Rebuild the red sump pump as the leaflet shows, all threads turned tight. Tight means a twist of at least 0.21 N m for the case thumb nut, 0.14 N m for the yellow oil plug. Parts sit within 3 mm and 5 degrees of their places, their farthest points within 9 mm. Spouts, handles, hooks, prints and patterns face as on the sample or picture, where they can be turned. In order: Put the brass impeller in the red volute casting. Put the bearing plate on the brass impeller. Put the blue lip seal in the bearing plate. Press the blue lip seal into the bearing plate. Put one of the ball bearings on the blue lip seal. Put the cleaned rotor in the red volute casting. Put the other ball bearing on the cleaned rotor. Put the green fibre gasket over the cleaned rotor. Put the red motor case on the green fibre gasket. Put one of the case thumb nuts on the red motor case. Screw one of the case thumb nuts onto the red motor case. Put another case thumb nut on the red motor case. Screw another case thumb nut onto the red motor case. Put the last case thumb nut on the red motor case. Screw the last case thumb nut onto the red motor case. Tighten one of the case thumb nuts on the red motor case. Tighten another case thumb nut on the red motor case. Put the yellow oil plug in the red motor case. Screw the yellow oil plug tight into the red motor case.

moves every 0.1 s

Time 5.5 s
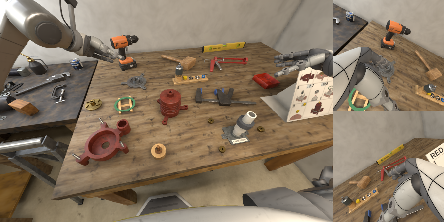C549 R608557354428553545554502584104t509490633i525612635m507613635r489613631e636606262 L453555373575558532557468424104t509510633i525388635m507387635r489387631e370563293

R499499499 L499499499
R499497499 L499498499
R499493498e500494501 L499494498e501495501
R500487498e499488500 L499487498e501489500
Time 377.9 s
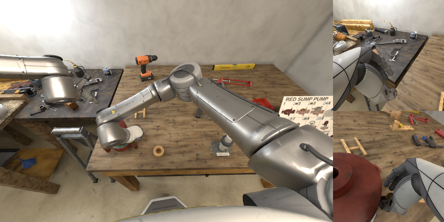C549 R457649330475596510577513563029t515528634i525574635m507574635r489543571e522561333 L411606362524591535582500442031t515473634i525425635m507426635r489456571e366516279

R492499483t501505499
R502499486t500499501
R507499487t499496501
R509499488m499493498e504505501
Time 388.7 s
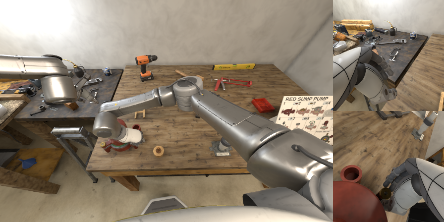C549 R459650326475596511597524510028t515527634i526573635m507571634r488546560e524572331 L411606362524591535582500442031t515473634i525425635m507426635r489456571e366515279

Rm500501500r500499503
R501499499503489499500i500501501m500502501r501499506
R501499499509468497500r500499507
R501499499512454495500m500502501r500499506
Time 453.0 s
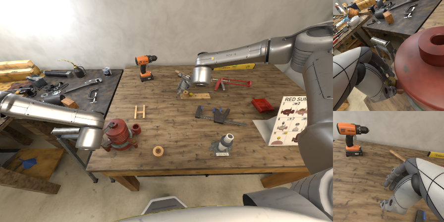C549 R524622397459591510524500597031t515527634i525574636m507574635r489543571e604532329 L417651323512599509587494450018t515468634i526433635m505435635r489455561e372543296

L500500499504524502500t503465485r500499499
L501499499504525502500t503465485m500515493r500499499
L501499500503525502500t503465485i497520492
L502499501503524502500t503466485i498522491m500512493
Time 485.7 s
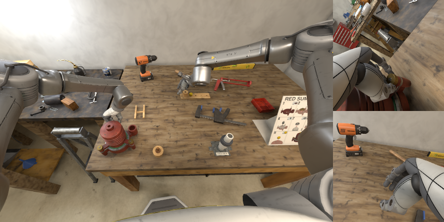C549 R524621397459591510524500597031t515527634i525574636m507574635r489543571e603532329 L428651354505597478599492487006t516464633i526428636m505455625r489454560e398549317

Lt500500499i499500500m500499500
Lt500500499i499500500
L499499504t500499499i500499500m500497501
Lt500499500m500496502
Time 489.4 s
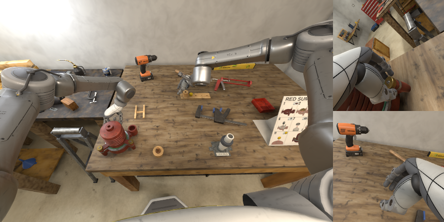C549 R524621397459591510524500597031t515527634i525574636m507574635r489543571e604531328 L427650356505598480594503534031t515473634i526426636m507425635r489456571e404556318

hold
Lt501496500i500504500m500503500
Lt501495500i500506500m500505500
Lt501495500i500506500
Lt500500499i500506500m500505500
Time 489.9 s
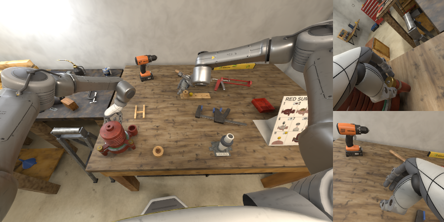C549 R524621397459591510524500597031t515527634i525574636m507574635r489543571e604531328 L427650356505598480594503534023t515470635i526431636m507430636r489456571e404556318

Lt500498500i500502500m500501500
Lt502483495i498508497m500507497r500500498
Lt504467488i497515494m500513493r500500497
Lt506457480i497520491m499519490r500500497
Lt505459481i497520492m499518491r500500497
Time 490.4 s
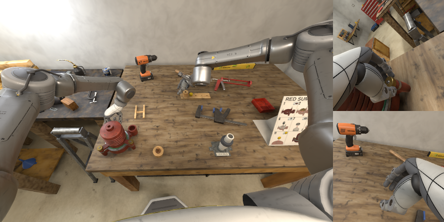C549 R524621397459591510524500597031t515527634i525574636m507574635r489543571e604531328 L428651356505598480594503534020t515468634i526433635m507432635r489456569e404556318

Lt504463484i497518493m499517492r500500497
L499498498500505499500t504462483m500518492r500500497
L499498498501514497500t504466486i496515495m499516493r500500497
L499498497501520496500t504462483i496517494m499518492r500499497
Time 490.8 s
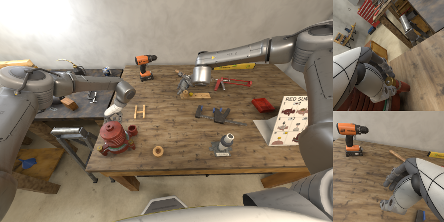C549 R524621397459591510524500597031t515527634i525574636m507574635r489543571e604531328 L428651356505598480597501525018t516468634i527434635m507432635r489456565e403554318

L499498498501522495500t505460481i496519493m499519491r500499497
L499498498501523495500t505460481i496520492r500499497
L499498499502523495500t505461482m500517492
L499498499501518496500t504461482i496521491r500499498
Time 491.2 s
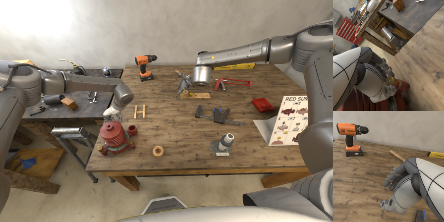C549 R524621397459591510524500597031t515527634i525574636m507574635r489543571e604531328 L428650356505598480599493492018t516467634i525432636m506433634r489455562e398549316

L499498499500509498500t504460481i497522491
Lt504460481m500516492r500499499
Lt504460481m500514493
Lt504460481
Lt502478493i498512496m499507497
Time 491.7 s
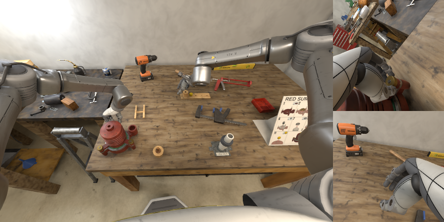C549 R524621397459591510524500597031t515527634i525574636m507574635r489543571e604532329 L427650355505598479598492484018t516468634i526432636m507435634r489454560e397549316

Lt500499500i499500500m499500500
Lt500501500i500499500
Li500499500m501499500
Lt500499500i500499500
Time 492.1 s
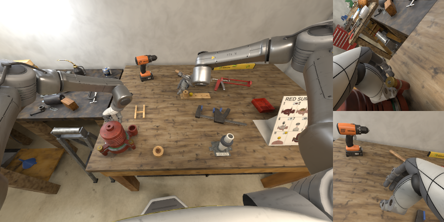C549 R524621397459591510524500597031t515527634i525574636m507574635r489543571e604532329 L427650355505598479598492484023t515471635i526431636m506434635r489454560e397548316

Lt500499500i500499500m501499500
Lt500503499i500495500m500495500r500501501
Lm500493500r500502505
Lm500492500r500503507
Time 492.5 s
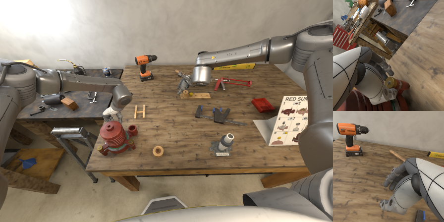C549 R524621397459591510524500597031t515527634i525574636m507574635r489543571e604532328 L427650356505598479598492484031t515473634i526426636m507427635r489455563e397548315

Lt500501500m500497500r500502508
Lt500499501r500501506
Lr500500504
Lt500499500
hold
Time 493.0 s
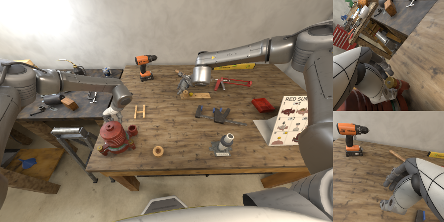C549 R524621397459591510524500597031t515527634i525574636m507574635r489543571e604532328 L428650356505598479598492484031t515473634i526425636m507426635r489457571e397548316

Lm500500501
L500499499500491502500
L499499499499475505500
L499500499498463508500
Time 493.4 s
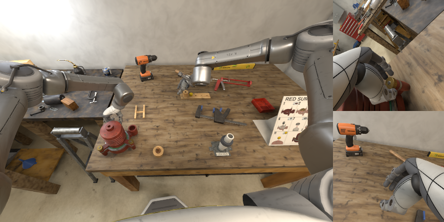C549 R524621397459591510524500597031t515527634i525574636m507574635r489543571e604532329 L427650356505598480600497509031t515473634i526425636m507425636r489457571e400551317

L499500499498460509500
L500499499499469507500
L500499498499486503500
hold
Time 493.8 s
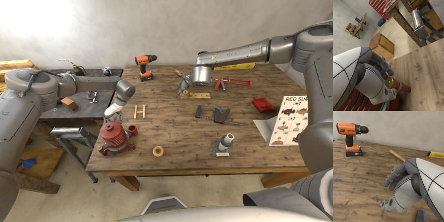C549 R524621397459591510524500597031t515527634i525574636m507574635r489543571e604531328 L427650355504598479590505544031t515473634i526425636m507425636r489457571e405557318

hold
hold
Lt500497501i500505500m500504500
Lt501496501i500506500m500506500
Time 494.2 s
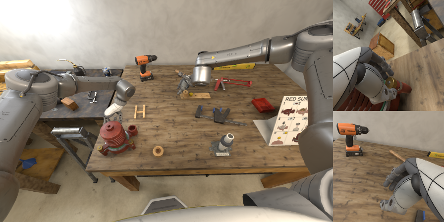C549 R524621397459591510524500597031t515527634i525574636m507574635r489543571e604531328 L427650356504598479590505544028t515472634i526428636m507427636r489457571e405557319

Lt501495500i500507499
Lt500499500i500507500m500506500
Li500506500m500501500
Lt501490498i499503499m500505498
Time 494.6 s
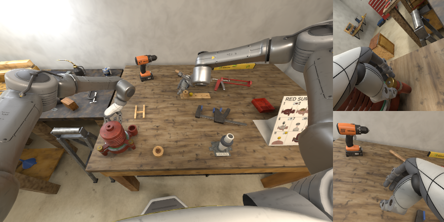C549 R524621397459591510524500597031t515527634i525574636m507574635r489543571e604532328 L427650356504598479590505543023t515472635i526434636m507431636r489457571e405557319

Lt503471490i498510495m499512494r500499498
Lt506457481i496517492m499519490r500500497
Lt505458481i497518493r500500497
Lt506457478i496521491m500521489r500500497
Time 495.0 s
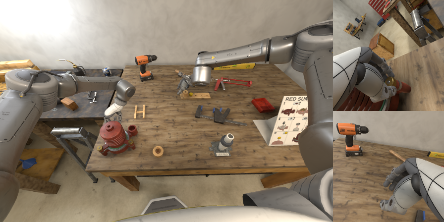C549 R524621397459591510524500597031t515527634i525574636m507574635r489543571e604531328 L427650356504598479590505544018t516467634i526433635m506432635r489457568e405557318

Lt505457478i497522491r500500497
Lt506456478r500500497
L499499499501506498500t506456477m495523489r500500497
L499500498501517496500t506455477i495519492r500499497
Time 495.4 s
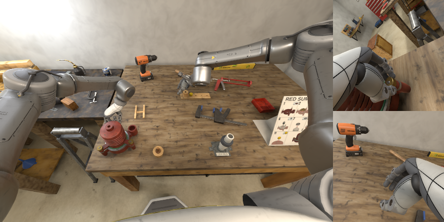C549 R524621397459591510524500597031t515527634i525574636m507574635r489543571e604531328 L427650356505598480593503537017t516467634i528437634m505432635r489456564e405557318

L499500497501525495500t506455477m496523488r500499497
L499499496501527495500t506456477m503520489e492486497
L499499495501527495500t505457478i496519492r500499498e492487497
L498499495501528494500t505457478i496521491e489486495
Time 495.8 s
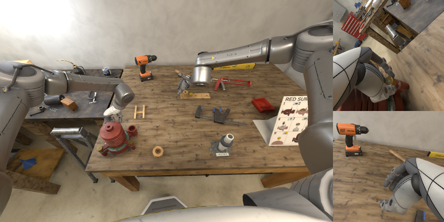C549 R524621396459591510524500597031t515527634i525574636m507574635r489543571e603532328 L427651356504598480600495498015t516466633i526433635m500436634r489455561e400551317

L498499497501522495500t505458478i496523490m506518490r500499499e490492495
Lt504458478i495524489r500499499
L497500498500503499500t504458478
L498499498t504457478i495523490
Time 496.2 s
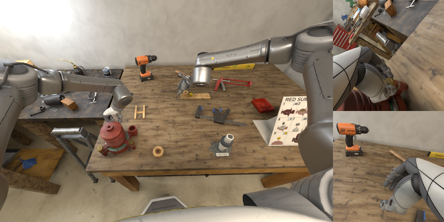C549 R524622397459591510524500597031t515527634i525574636m507574635r489543571e604532328 L427651356505598480598492484019t516468634i522434634m509432635r489454560e398549315

Lt504456478i500522491
Lt501476492i500511497m498511496
Lt500499500i499500500m499500500
Lt500501500i497497500
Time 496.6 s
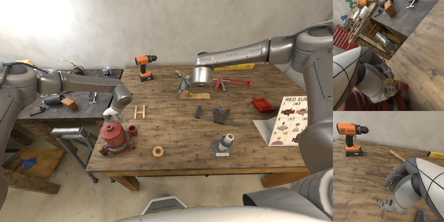C549 R524622396459591510524500597031t515527634i525574636m507574635r489543571e604532328 L427651356505598480598492484020t515469634i524434635m508431635r489454560e397548315

Lm501499500
Lt500500499i499499499
Li499499500m501499500
Lt500503499i499495500m500495499r500500501
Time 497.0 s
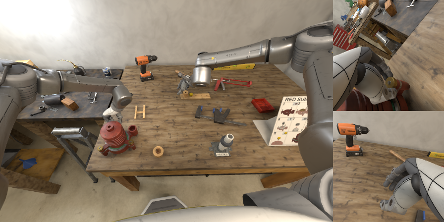C549 R524621397459591510524500597031t515527634i525574636m507574635r489543571e604532329 L427651356505598480598492484026t515472634i523431634m509429635r489454560e397548316

Lt499503500i500493501m499496500r500502505
Li502493501r500501506
Lt500500501i502497501r500501506
Li501500500m499500500r500501506
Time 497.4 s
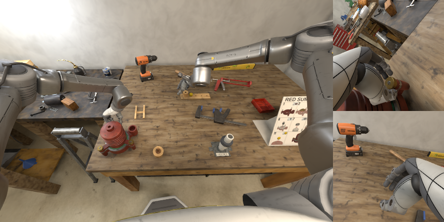C549 R524622397459591510524500597031t515527634i525574636m507574635r489543571e604532328 L427651356505598480598492484033t515474634i524424635m508426635r489455567e397548315

Li501502500r500501505
Lt500499500i501502500
R502501502500500499500t500497500i500503500m500503501 L499494500
R506505508499502497500i500504500m500504501 L499486502
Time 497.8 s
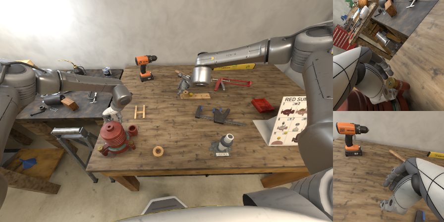C549 R525622398460591510525500597034t514525634i525575636m507576635r489543571e603532329 L427649356505598480598492484031t515473634i525426635m507426635r489456571e397548315

R512510516498504495500m500503500 L498475505502502500500
R518516524498505492500 L497466509505505500500
R522519529498505490500 L490463511508507498500
R523520531497506490500 L480465510510509496500
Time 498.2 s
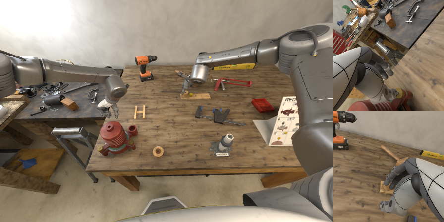C549 R534630409472596509532501595038t514524634i526578636m507578635r489543571e598535332 L424635361506599489596492475031t515473634i525426635m507426635r489456571e393538312

R523521532497507490500 L469471509511510495500
R523521532497507489500 L461480507511511494500
R524521533497507489500 L457486506512512493500
R523521532497507490500 L456488505512512493500
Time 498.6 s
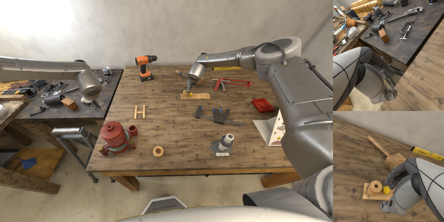C549 R545640424488599504541501591038t514524634i526578636m507578635r489543571e588544337 L408627365515599504589488457031t515473634i525426635m507426635r489456571e376530298

R521518529497506491500 L457488505512511493500
R519516525498505492500 L457487506513511493500
R515513519499504494500 L457488506513511493500
R511508512499503496500 L457488506512511492500
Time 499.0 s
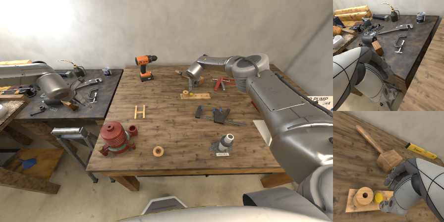C549 R553647434498600500548501588038t514524634i526578636m507578635r489543571e576557339 L390622369527595518579488440031t515473634i525426635m507426635r489456571e362529279

R507504506500502497500 L457488506512512492500e483503467
L457488506513512492500
L460488506512511493500
L463489506511509493500
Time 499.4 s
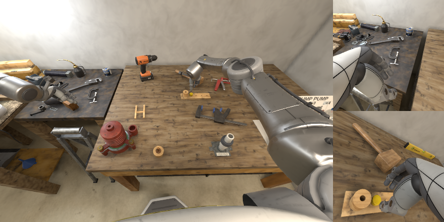C549 R555647436500600500549500587038t514524634i526578636m507578635r489543571e573559339 L373616373541587526566491425031t515473634i525426635m507426635r489456571e355530265

L465490507511509494500
L465491508511508494500
Re495506500 L466492506511507494500e492557482
L474494503509506495500e496553489
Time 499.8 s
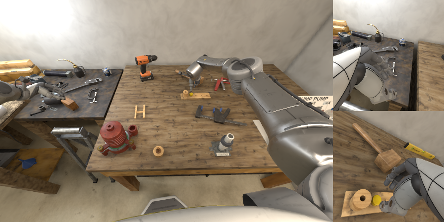C549 R555647436500600500549500587038t514524634i526578636m507578635r489543571e573560339 L360612377550580532556497417031t515473634i525426635m507426635r489456571e350547256

L483496501506504496500e500542496
L494497500e502527499
L500499499502500499500e502513501
hold
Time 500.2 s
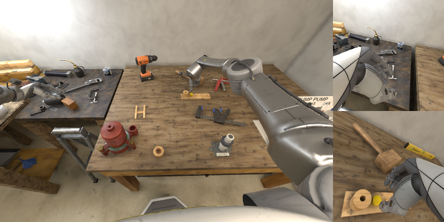C549 R555648436500600500549500587038t514524634i526578636m507578635r489543571e573560339 L355612377554577534553500415031t515473634i525426635m507426635r489456571e350558253

hold
hold
hold
R502498498 L502499499
R502498497 L503498499
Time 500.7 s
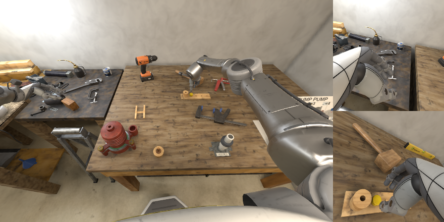C549 R555648436500600500549500587038t514524634i526578636m507578635r489543571e573560339 L355612378555576534553500415031t515473634i525426635m507426635r489456571e350558253

R502498497
hold
hold
hold
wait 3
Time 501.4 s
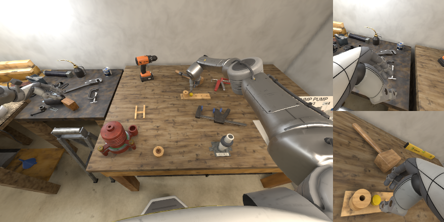C549 R555648436500600500549500587038t514524634i526578636m507578635r489543571e573560339 L355612378555576534553500415031t515473634i525426635m507426635r489456571e350558253

R501509498
R502519498
R502526497
R502527497
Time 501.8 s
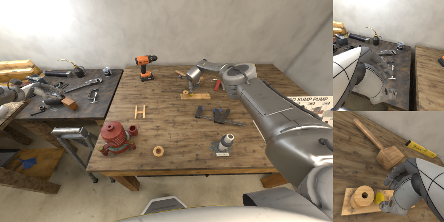C549 R555653436500600500549500587038t514524634i526578636m507578635r489543571e570566339 L355612378555576534553500415031t515473634i525426635m507426635r489456571e350558253

R501522497
R501515497
R501507497
hold
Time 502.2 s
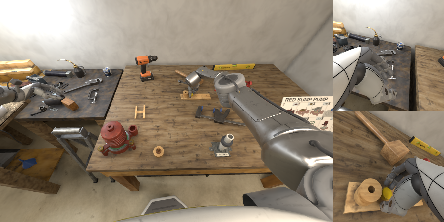C549 R555663436500600500549500587038t514524634i526578636m507578635r489543571e565574337 L355612378555576534553500415031t515473634i525426635m507426635r489456571e350558253

hold
hold
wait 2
R501498496
hold
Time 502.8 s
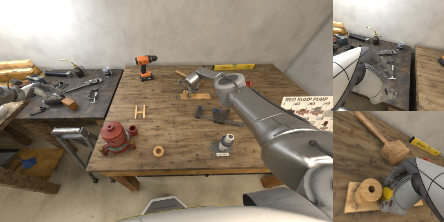C549 R555663436500600500549500587038t514524634i526578636m507578635r489543571e565574337 L355612378555576534553500415031t515473634i525426635m507426635r489456571e350558253

hold
hold
Rt501505500i500496500m500497500
Rt501507500i500494500m500495500
Ri500494500
